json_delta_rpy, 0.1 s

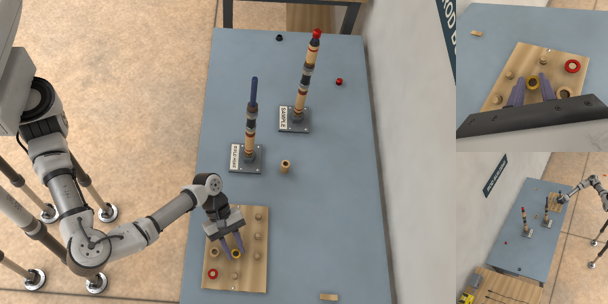R 740 -232 37, 37 -64 -68, -87 -49 -1, 29. Base. Camera 725 -598 1267, -1 49 -87, 100 2 0

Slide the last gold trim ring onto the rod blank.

{"arm": {"position": {"x": 0.0, "y": 2.0, "z": 14.2}, "rotation": {"roll": 0.0, "pitch": 0.0, "yaw": 0.2}, "grip": 0.24}}
